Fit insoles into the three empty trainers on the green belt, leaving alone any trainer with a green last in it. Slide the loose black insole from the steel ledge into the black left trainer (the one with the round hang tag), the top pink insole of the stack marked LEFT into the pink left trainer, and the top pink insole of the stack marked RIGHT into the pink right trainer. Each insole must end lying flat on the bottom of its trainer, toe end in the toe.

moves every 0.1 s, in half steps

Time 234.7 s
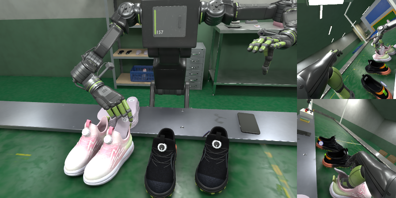C527 R473595401540592495562470427027t515517625i515576625m507543574r490540566l478539559e425571491 L585554408449577462562563546096t515536606i521370607m504370608r487369604l469376584e656520503

R500488507499520472500
R500488507500520474500
R503488508499518477500
R502492506500510486500
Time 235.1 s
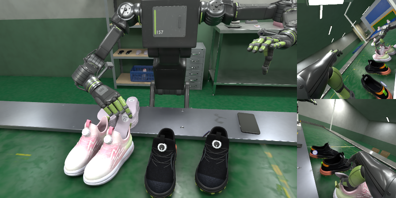C527 R474593402555583489545460420027t515517625i515576625m507543574r490540566l478539559e424576498 L585553408449577462562563546096t515536606i521370607m504370608r487369604l469376584e656520503

hold
hold
hold
R498498504499498498500t500501500
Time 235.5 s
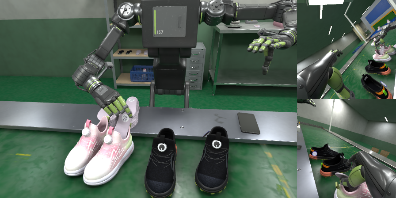C527 R474592402555582489544460420027t515517625i515576625m507543574r490540566l478539559e425577498 L585554408449577462562563546096t515536606i521370607m504370608r487369604l469376584e656520502

R496498505t501507499i501494499r500500499
R494500506498496501500t500505500i500495500
R495500508498496501500t500505500i500496500
R496498505499496498500t499503500i499497500
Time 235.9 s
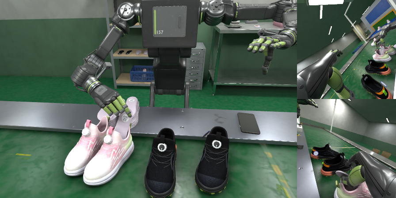C527 R474593403556582490546459421019t515523624i515571625m507543574r490540566l478539559e424577499 L585554408449577462562563546096t515536606i521370607m504370608r487369604l469376584e656520502

R496498505499496498500t500504500i500496500
R496498505499496498500t500504500i500496500
R495500508500496500500t500504500i500496500
R495500508500496500500t500504500i500496500
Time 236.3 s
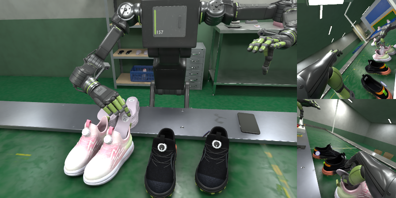C527 R473593403557582491548458423013t515527624i515567625m507543574r490540566l478539559e424577498 L585554408449577462562563546096t515536606i521370607m504370608r487369604l469376584e656520502

R494498506497496499500t500504500i500496500
R494498506t500504500i500496500
R497500507500496500500t500504500i500496500
R497500507500496500500t500504500i501496500
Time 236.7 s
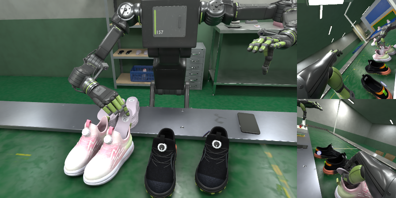C527 R472593404557582492550458425005t515532624i515562625m507543574r490540566l478539559e424577499 L585553408449577462562563546096t515536606i521370607m504370608r487369604l469376584e656520502

R496498505499496498500t500504500i501495500
R494498506499496498500t500504500i501495500
R496498505t500504500i500496500
R496498505500498500500t500504500i500495500
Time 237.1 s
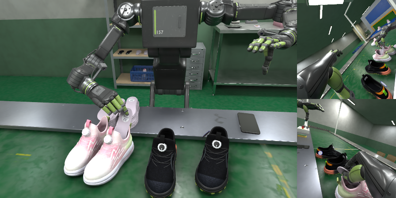C527 R472593405558581493552457426000t515537624i516557625m507543574r490540566l478539559e424577499 L585554408449577462562563546096t515536606i521370607m504370608r487369604l469376584e656520502

Rt499504500i500495500
Rt500504500i501495500
Rt500506498i501493498
Rt502517493i503483492m500500498r500501498l501500498
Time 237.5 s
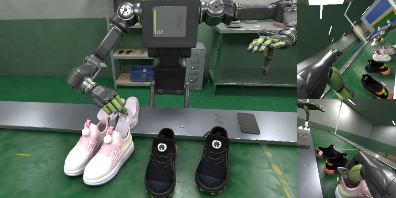C527 R472593405558581493552457426000t515539625i516554626m507543574r490540566l478539559e424577499 L585554408449577462562563546096t515536606i521370607m504370608r487369604l469376584e656520502

Rt504527487i505474486m500500497r500500497
R499498503498500501500t504529486i506474485m500500497r500500497l501501497
R500502500498498504500i506473485m500500497r500500497
R500504496497498507500m500500497r500500497l501500498
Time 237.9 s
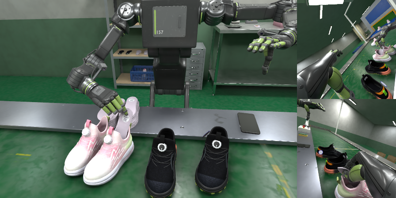C527 R472593405556582493553457427000t515541624i516553625m507544570r490540562l479540556e424576498 L585553408449577462562563546096t515536606i521370607m504370608r487369604l469376584e656520502

R500504493496498509500m500500497r500500497l500500498
R500504493495498510500m500500497r500500497l500500498
R496508493494498509500
R494510494493500504500m500500497r500501497l500501498
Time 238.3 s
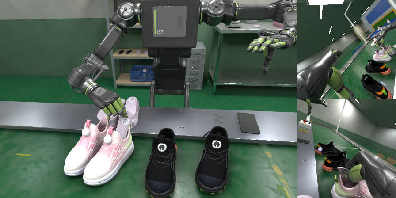C527 R471595403551585491557458429000t515541624i516553625m507544567r490540559l479540554e424576497 L585554408449577462562563546096t515536606i521370607m504370608r487369604l469376584e656520502

R493510493492500505500
R493512493492500505500
Rm500501498r500501499l500501499
R496504498
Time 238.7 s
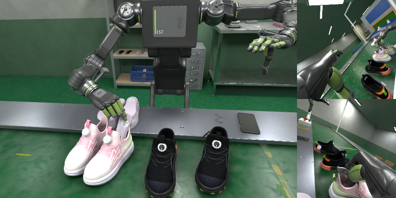C527 R471597402549586487558456432000t515541624i517553625m507544564r490541557l478541552e425576497 L585553408449577462562563546096t515536606i521370607m504370608r487369604l469376584e656520502

hold
Rt504528486i505473486r499501499l500500499
hold
R500496507
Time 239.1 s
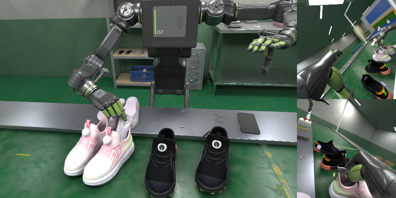C527 R471597401549586487558456431000t515541624i517553625m507545563r490542556l478542551e425576496 L585554408449577462562563546096t515536606i521370607m504370608r487369604l469376584e656520502

R504490514
R509486518498500501500
R510486520
R507490519492500503500
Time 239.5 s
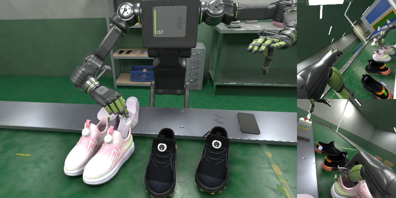C527 R473595405548587485559456432000t514541624i517553625m507545563r490542556l478542551e424577499 L585553408449577462562563546096t515536606i521370607m504370608r487369604l469376584e656520502

R505496516485500507500t506527487i505472485r500501500e489504521
R505500511482500509500
R504502510482500509500
R503502508487500506500
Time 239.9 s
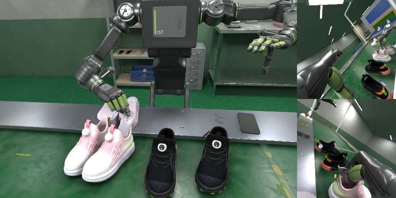C527 R473595406542587474561452437000t515541624i517553625m507545563r490543556l478542551e422578504 L585553408449577462562563546096t515536606i521370607m504370608r487369604l469376584e656520503

hold
hold
hold
hold
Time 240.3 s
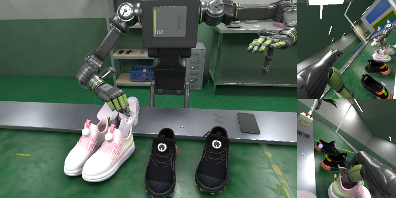C527 R473595406542587474561451438000t515541624i517553625m507545563r490543556l478542551e422578505 L585554408449577462562563546096t515536606i521370607m504370608r487369604l469376584e656520502

R496502498
R495506492502500499500
R493508488
R493510488503502501500
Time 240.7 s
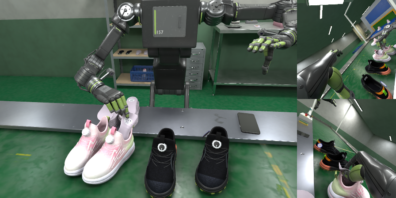C527 R472596404543587474561451438000t514541624i517553625m507545563r490543556l478542551e423578503 L585554408449577462562563546096t515536606i521370607m504370608r487369604l469376584e656521502

R493510488504502500500
R494506490503502498500t507528487i505473486
R495502496
hold
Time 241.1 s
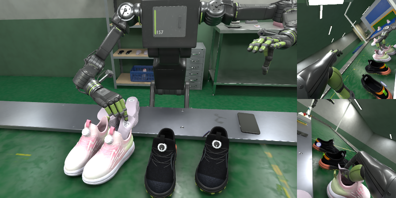C527 R472598403543587476560452436000t515540624i517552625m507545563r490543556l478542551e424578501 L585554408449577462562563546096t515536606i521370607m504370608r487369604l469376584e656520502

hold
R496504498497502502500t507529486i505474486
R496510493493502504500
R496512493492502505500
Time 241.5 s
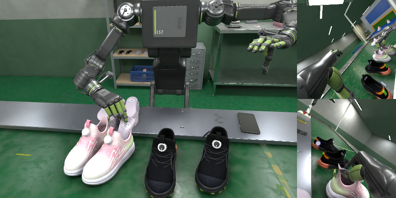C527 R471599402542587473561451437000t515540624i517552625m507545563r490543556l478542551e424579501 L585553408449577462562563546096t515536606i521370607m504370608r487369604l469376584e656520502

R495512492492502505500
R495514492492502505500
R493518493492502505500
R493516493
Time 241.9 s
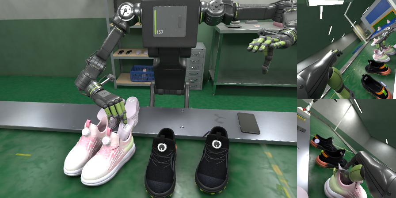C527 R471600400539586467561449440000t515540624i517552625m507545563r490543556l478542551e425580502 L585553409449577462562564546096t515536606i521370607m504370608r487369604l469376584e656521502

R494514494499502503500
hold
hold
R500506500503504501500
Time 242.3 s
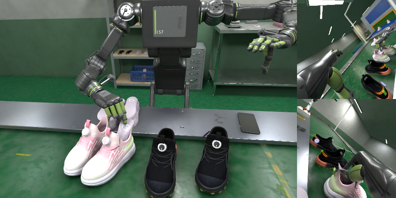C527 R471600400538586467561449439000t515540624i517552625m507545563r490543556l478542551e425580502 L585553409449577462562564546096t515536606i521370607m504370608r487369604l469376584e656521502

R505498504t508529486
R510492508503504498500
R512486511503506498500
R512480516502506499500
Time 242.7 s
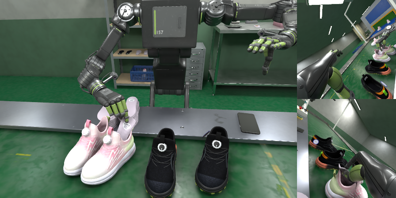C527 R473598402538587468558451436000t516540624i517552625m507545563r490543556l478542551e424580504 L585554408449577462562563546096t515536606i521370607m504370608r487369604l469376584e656521502

R510480515502504499500
R505486511
R500494504
hold
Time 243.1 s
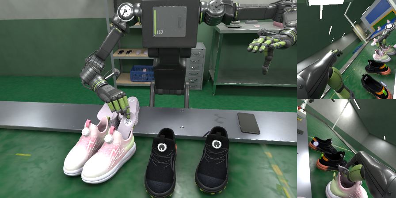C527 R474596403538587468557451435000t517540624i517552625m507545563r490543556l478542551e423580505 L585553408449577462562563546096t515536606i521370607m504370608r487369604l469376584e656520503

hold
R499500503495510492500
R498502504489520483500
R497502507489522479500
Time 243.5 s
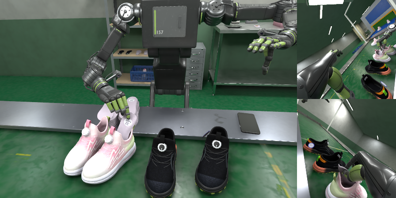C527 R474596403542582460547443432000t517540624i517552625m507545563r490543556l478542551e425582509 L585554408449577462562563546096t515536606i521370607m504370608r487369604l469376584e656520502

R499502506489522479500
R499502506486524478500
R499502506487524480500
R500502504489524479500
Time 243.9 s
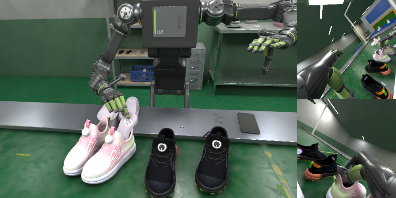C527 R474596404546571446525432431000t516540624i517553625m507545563r490543556l478542551e430588518 L585554408449577462562563546096t515536606i521370607m504370608r487369604l469376584e656520502

R499502503489524479500
R499502506487524480500
R499502506488522481500
R498500504493514488500
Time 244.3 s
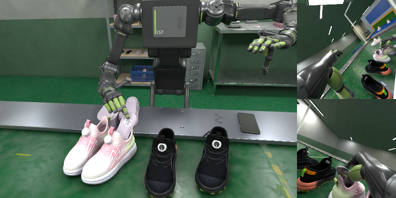C527 R474597404546559434503424435000t516541624i516553625m507545563r490543556l478542551e438594525 L585554408449577462562563546096t515536606i521370607m504370608r487369604l469376584e656521502

hold
R497498502499500498500
hold
R498498501
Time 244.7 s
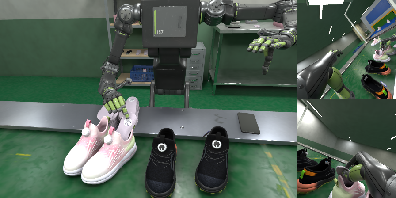C527 R474597404546558433502424435000t516541624i517553625m507545563r490543556l478542551e439594525 L585554408449577462562563546096t515536606i521370607m504370608r487369604l469376584e656521502

hold
R495502496498502501500
R493506488497504502500
R490508485494504502500
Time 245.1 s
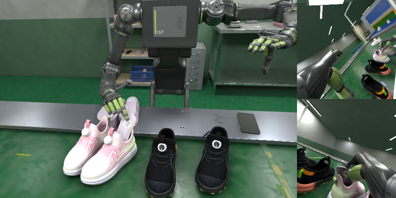C527 R473598402545558432502423436000t516541624i517553625m507545563r490543556l478542551e440594524 L585554408449577462562563546096t515536606i521370607m504370608r487369604l469376584e656521502

R490508485494504502500
R489508486
R489508486496502500500
R492506491
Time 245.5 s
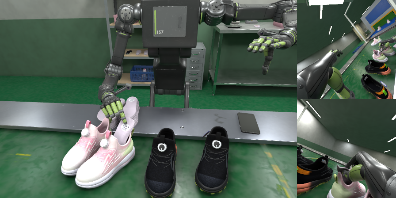C527 R472599399544555429501421439000t516541624i517553625m507545563r490543556l478542551e445596522 L585554408449577462562563546096t515536606i521370607m504370608r487369604l469376584e656521502

hold
R498500501500502500500
hold
hold
hold
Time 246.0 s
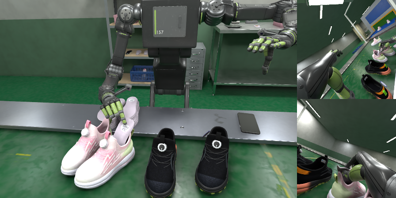C527 R471599398543555429501421439000t516541624i517553625m507545563r490543556l478542551e446596522 L585554408449577462562563546096t515536606i521370607m504370608r487369604l469376584e656521502

Lt516490507i500498498m500498500
Lt548461510i502494495m500494500r499498499
R497500502 Lt565427497i504490493m500484498r498496499l497500499
Lt550402474i505489492m500479493r496489496l493499499
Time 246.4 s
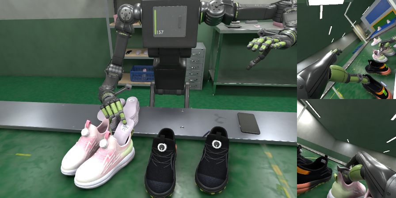C527 R471599398543555429501421439000t516541624i517553625m507545563r490543556l478542551e446596522 L585554408449577462562563546096t574486613i524361601m504357607r486365603l468377585e656521502

Lt504399460m500487496r496491496l492502501
Lt478429468i502497497m500497499l494502501
Lt472463484m500499500r499497497l496499498
Lt484490499i501504504m500508507r500499500l498498497
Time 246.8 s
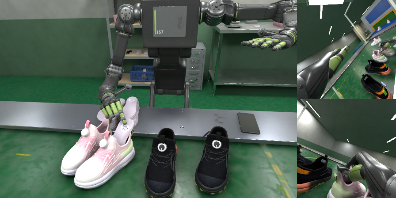C527 R471599398543555429501421439000t516541624i517553625m507545563r490543556l478542551e446596522 L585554408449577462562563546032t563399574i527357597m504348603r483356599l461379588e656521502

Lt491504510i501512511m500546523r501521515l499505504
Lt488514516i502526520m501597505r504578518l506544519
Lt480519516i501528519m501600458r507603479l515578498
Lt477515509i501520512m501562439r506578444l516574461
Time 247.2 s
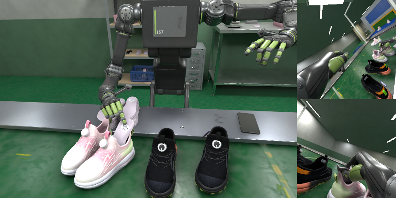C527 R471599398543555429501421439000t516541624i517553625m507545563r490543556l478542551e446596522 L585554408449577462562563546000t548411591i529380616m505444610r487432615l459427606e656521502

Lt484510504i500510505r503531444l519536449
Lt493502499m500500485l507506470
Lt499503501m500499496r500499494l500500491
L493500500t500503501r500500498l500500498
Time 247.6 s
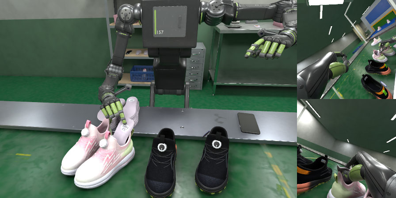C527 R471599398543555429501421439000t516541624i517553625m507545563r490543556l478542551e446596522 L585554408449577462562563546000t533419593i529390621m505460565r490463560l478463557e656521502

L468510494503504493500m500500499r500499499l500500498
L441520485507506489500
L423526480509508485500l500500498
L414528476510508482500l500499499e471544424
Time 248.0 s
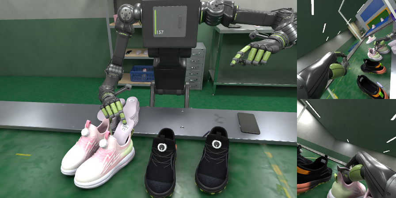C527 R471599398543555429501421439000t515541624i517553625m507545563r490543556l478542551e446596522 L572559405455584469570555545000t533422595i529390621m505460564r490462559l478463555e654530494

L411530475510508482500e462534417
L411530475509508480500
L412532477509508480500
L410532477510508482500
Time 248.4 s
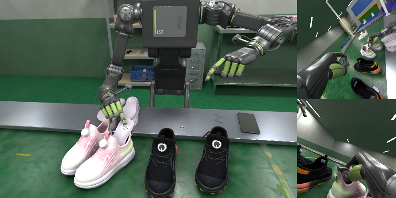C527 R471599398543555429501421439000t515541624i517553625m507545563r490543556l478542551e446596522 L553567399466591478580540544000t533422595i529390621m505460564r490462559l478463555e644537475

L410532477510508482500
L410532477509508480500
L410532477509508480500
L411532478510508482500
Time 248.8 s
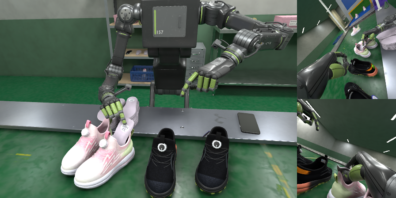C527 R471599398543555429501421439000t516541624i517553625m507545563r490543556l478542551e446596522 L534574394478597488588525541000t533422595i529390621m505460564r490462559l478463555e627540458

L409532479510508482500e405498435
L411532478510508482500
L411532478510510482500
L409534479509510480500
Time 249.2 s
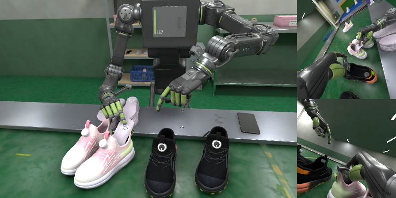C527 R471599398543555429501421439000t516541624i517553625m507545563r490543556l478542551e446596522 L515582389492600497593509536000t533422595i529390621m505460564r490462559l478463555e605540445

L420534482505506485500
L440536488501502494500
L455540493
L460542497
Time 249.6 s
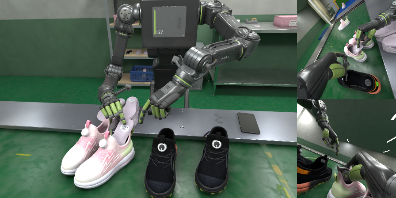C527 R471599398543555429501421439000t515541624i517553625m507545563r490543556l478542551e446596522 L504590386497600499594503534000t533422595i529390621m505460564r490462559l478463555e587542441

L457542496
L459540495500500500500
L457540496
L457540496
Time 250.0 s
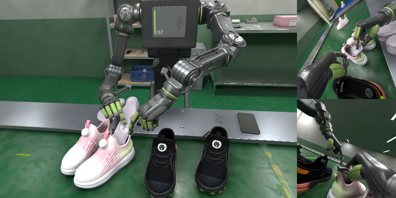C527 R471599398543555429501421439000t516541624i517553625m507545563r490543556l478542551e446596522 L493600385497600499594503534000t533422595i529390621m505460564r490462559l478463555e575546442

L467532497
hold
L500498500
hold
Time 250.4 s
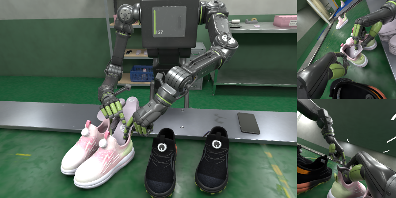C527 R471599398543555429501421439000t515541624i517553625m507545563r490543556l478542551e446596522 L490603384497600499594503534000t533422595i529390621m505460564r490462559l478463555e568547443

Rt509528486
L501498502
hold
L500502504
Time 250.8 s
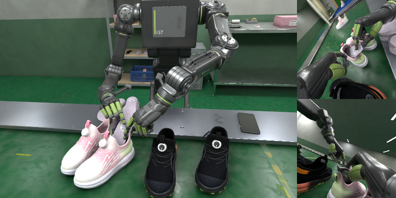C527 R471599398543555429501421439000t516541624i517553625m507545563r490543556l478542551e446596522 L490603384497600499594503534000t533422595i529390621m505460564r490462559l478463555e568547443

L499506506
L499508506
L499508506
L499510506
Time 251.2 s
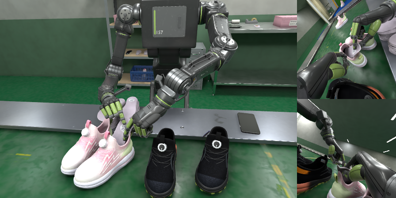C527 R471599398543555429501421439000t516541624i517553625m507545563r490543556l478542551e446596522 L489605385497600499594503534000t533422595i529390621m505460564r490462559l478463555e568548443

L499510506
L499508506
L499506506
L500506504
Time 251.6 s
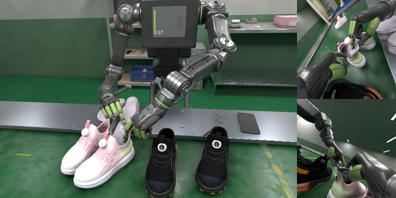C527 R471599398543555429501421439000t516541624i517553625m507545563r490543556l478542551e446596522 L488608385497600499594504534000t533422595i529390621m505460564r490462559l478463555e567550444

L501504502
L501504502
L501504502
L502504503
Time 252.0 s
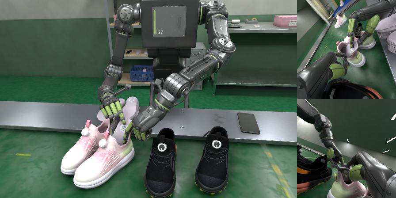C527 R471599398543555429501421439000t516541624i517553625m507545563r490543556l478542551e446596522 L488609385497600499594503534000t533422595i529390621m505460564r490462559l478463555e567550444

L502504503
L503506501
L501504502
L502504503
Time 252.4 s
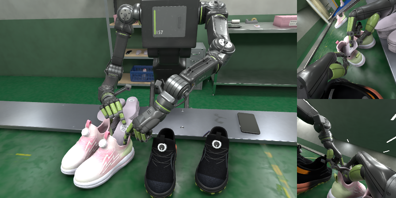C527 R471599398543555429501421439000t516541624i517553625m507545563r490543556l478542551e446596522 L489610385496600499594504534000t533422595i529390621m505460564r490462559l478463555e566551445

L502508503
R501498502 L501498502500500500500
hold
hold
